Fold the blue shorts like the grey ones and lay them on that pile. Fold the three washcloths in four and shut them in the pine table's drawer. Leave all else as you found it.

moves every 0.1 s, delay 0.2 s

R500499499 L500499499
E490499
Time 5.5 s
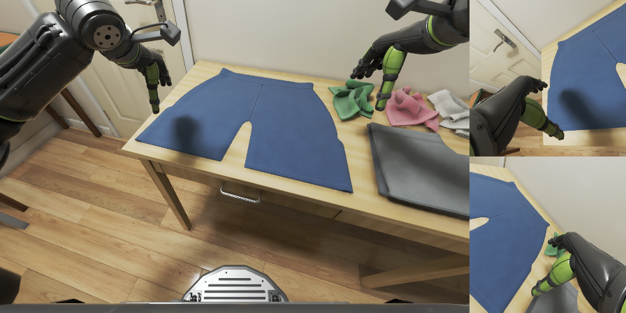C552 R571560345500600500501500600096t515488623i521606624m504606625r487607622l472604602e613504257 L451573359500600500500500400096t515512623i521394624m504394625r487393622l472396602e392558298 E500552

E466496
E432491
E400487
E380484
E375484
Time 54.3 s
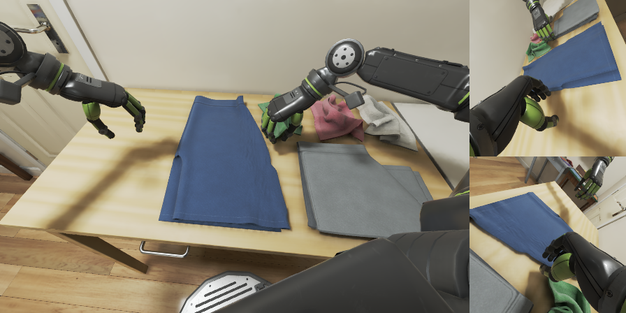C550 R528594345501600500401501489014t515532624i521561625m504561625r488562622l472564609e610547304 L432579337500600500409500459046t515484624i521422625m504423625r488422622l472420609e380550264 E480550

R500472499e500477500 L500472498e501477501
R500476499e500480500 L500477499e501479501
R499480499e500482501 L500481499e500481501
R499480499e500480501 L499481499e500481500
R499477499e500477500 L499478499e500479500
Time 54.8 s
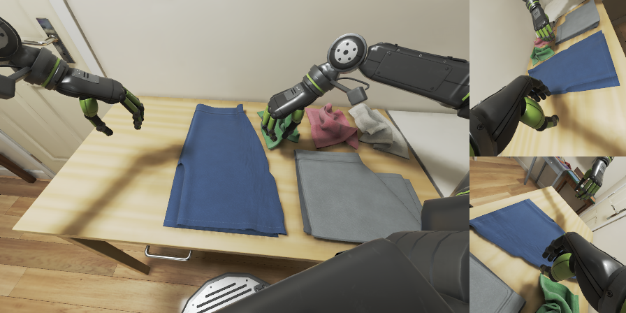C550 R529592345501600500401500489014t515532624i521561625m504561625r488562622l472564609e610546304 L432577337500600500409500459046t515484624i521422625m504423625r488422622l472420609e380550264 E480550

R500478498e500479500 L499478498e500479500
R500479498e500480500 L500479498e500480500
R500483499e500480500 L500483499e500481500
R499490499e499485501 L500490499e500487500
hold
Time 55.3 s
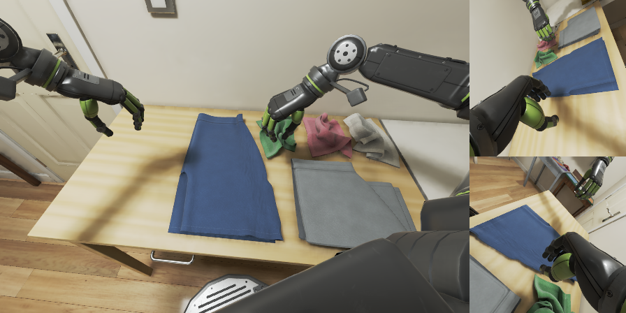C550 R529593345501600500401500489014t515532624i521561625m504561625r488562622l472564609e610547304 L432578337500600500409500459046t515484624i521422625m504423625r488422622l472420609e380550264 E480550

hold
hold
hold
hold
R500498499 E511499
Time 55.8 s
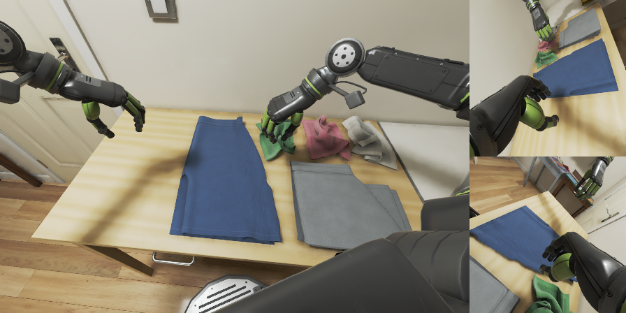C550 R528594345501600500401501489014t515532624i521561625m504561625r488562622l472564609e610545304 L432579337500600500409500459046t515484624i521422625m504423625r488422622l472420609e380549264 E480550

E534497
E561495
E575494
E567495
E543497
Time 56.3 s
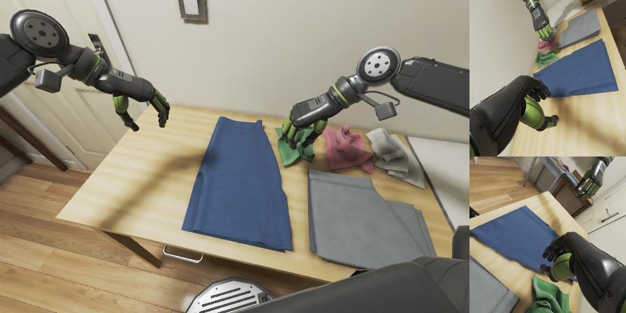C550 R546594338500600500400500504014t515532624i521561625m504561625r488562622l472564609e620546285 L449579346500600500404500474046t515484624i521422625m504423625r488422622l472420609e387549282 E489550

L499499499
hold
hold
hold
hold
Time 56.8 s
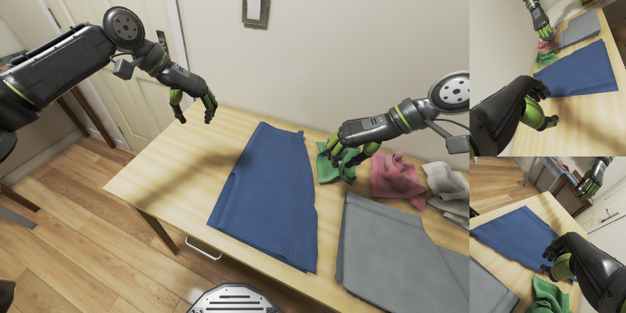C549 R566594327500600500403500524014t515532624i521561625m504561625r488562622l472564609e628546260 L472579353500600500400500493046t515484624i521422625m504423625r488422622l472420609e398550302 E500549

hold
B499501498
B493506488
B484513473
B476521458
B469527446
B464532437
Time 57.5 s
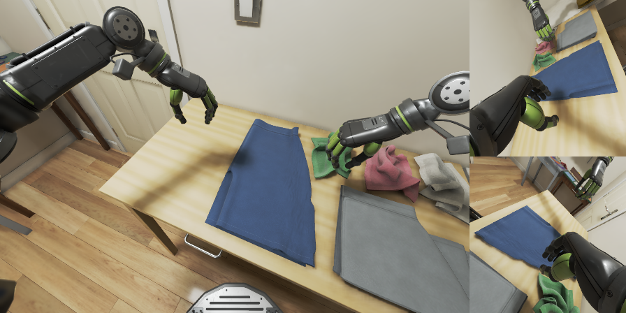C549 R565595326500600499403500524014t515532624i521561625m504561625r488562622l472564609e627546262 L472580352499600499400499493046t515484624i521422625m504423625r488422622l472420609e397549300 E500549

B461535430
B461536429
B462535431
B465531437
B470526447
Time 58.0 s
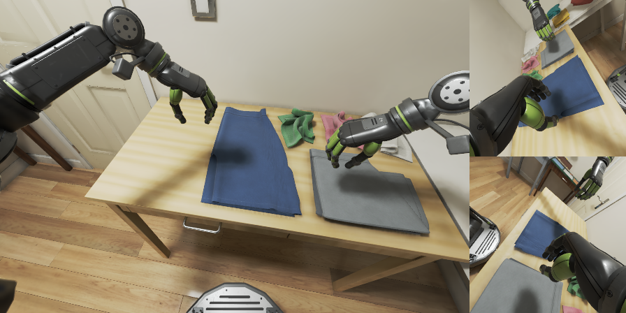C549 R565594327500600500403500524014t515532624i521561625m504561625r488562622l472564609e628546267 L472579353500600500400500493046t515484624i521422625m504423625r488422622l472420609e398550302 E500549

B477520460
B485513474
B494505489
hold
hold
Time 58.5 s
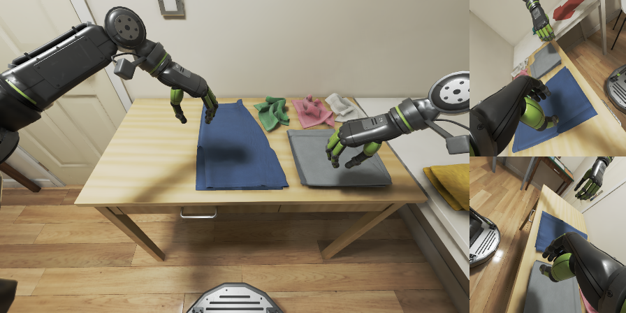C549 R566594328501600500403501524014t515532624i521561625m504561625r488562622l472564609e629546262 L473579354500600500400500493046t515484624i521422625m504423625r488422622l472420609e399550304 E500549

hold
hold
hold
hold
hold
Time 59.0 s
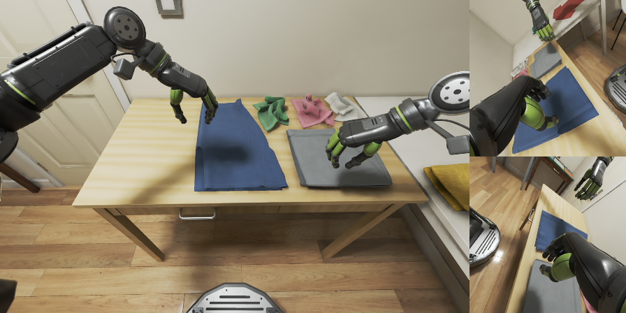C549 R566594327500600500403500524014t515532624i521561625m504561625r488562622l472564609e628546260 L472579353500600500400500493046t515484624i521422625m504423625r488422622l472420609e398550302 E500549

hold
hold
R493499507500503500500t500494500i500506500m500506500r500506500l500506500 L499499503500496500500t500505500i500495500m500495500r500495500l501495500
R487499515500507500500t500482500i500518500m500514500r500513500l500514501 L499500507500492500500
R481499523500510500500t500480500i500520500m500519500r500519500l500516500 L498502512500489500500
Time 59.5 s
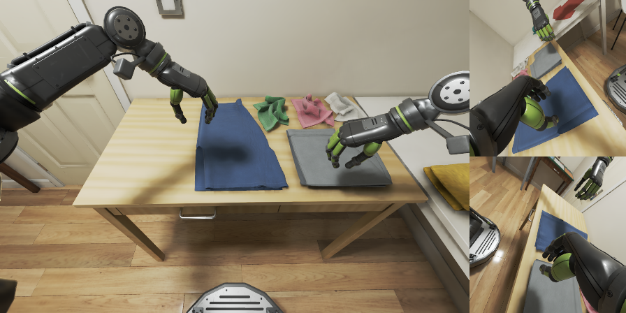C549 R565594327500600500403500524014t515532624i521561625m504562625r488563622l472564609e628546260 L472579353500600500400500492047t515484624i521422625m504423625r488422622l472420609e398550302 E500549

R477500529500512500500t500486500m500515500l501512499 L498504515500486500500i500499500l500499500
R476501531501513500500l500508499 L498506515501484500500m500499500
R477502529501513500500 L498507514501484500500
R478503527501513500500e483490526 L498508514500485500500
R478504526500513500500 L499510513500485500500
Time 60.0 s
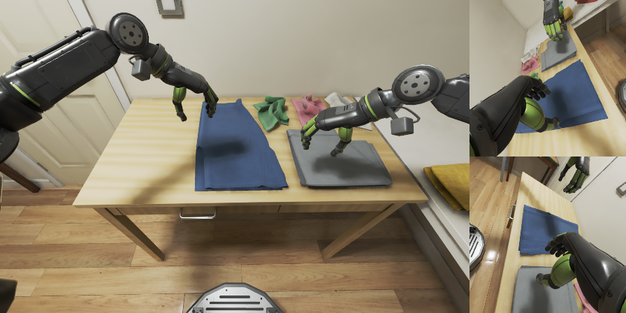C549 R555595342500600499410501544055t515512624i521582625m504582625r488582622l473584609e623543272 L472582361499600500405499468056t515489624i521418625m504418625r488418622l473415609e399549302 E500549

R479505526500514500500 L499512513501484500500
R480506525501514500500 L499513513501484500500
R481506524501513500500 L499514512501485500500e502499501
R482507522501513500500e479492521 L500514511500485500500
R483507521501513500500 L499515511500485500500
